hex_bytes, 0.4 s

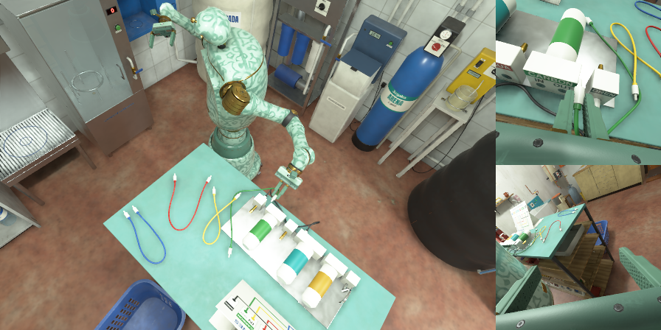R -373 944 1295, -5 31 -95, -95 29 14, 110. L 226 1089 514, -48 67 -57, -77 -1 64, 14. Base. Camera 1186, 8 85 52, 100 -9 0

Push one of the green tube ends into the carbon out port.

8008008008008008000005C06E19107B07BF858FFF800800800
